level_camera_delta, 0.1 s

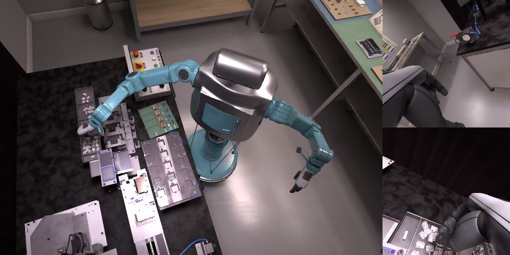R -461 1253 531, 0 98 -21, -100 0 -3, 0, tips 15 39 124, 16 54 126, 6 44 69. L 580 1210 304, 0 100 0, 44 0 90, 39, tips 15 -10 124, 15 -84 125, 6 -44 74. Base. Camera 1634, 5 89 44, 100 -6 0

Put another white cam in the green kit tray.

R522465515500482500500t500505498i501495498m500500500 L500500500500500500501t499501500i500501500m500500500 B500500500
